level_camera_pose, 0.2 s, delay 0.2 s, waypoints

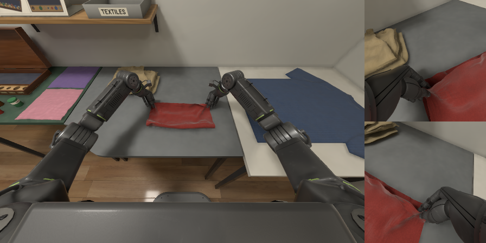R 142 504 467, -34 86 -38, 0 40 91, 0, tips 11 36 104, 21 41 105, 1 41 107, -11 38 102, -23 40 92. L -159 504 468, 34 86 -38, -1 -40 -91, 0, tips 10 -38 105, 18 -42 105, 3 -42 107, -10 -38 102, -23 -40 92. Base. Head 0 54. Camera 530, 0 82 58, 100 0 0
R536626367466586462500540591000t500500500i500500500m500500500r500500500l500500500 L460626367534586462499460409000t500500500i500500500m500500500r500500500l500500500 B500500500 E500500

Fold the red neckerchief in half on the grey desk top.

R536626367466583455500548588000t504522489i495488495m503491495 L460626367534583455500452412000t506477490i497515493m501510494
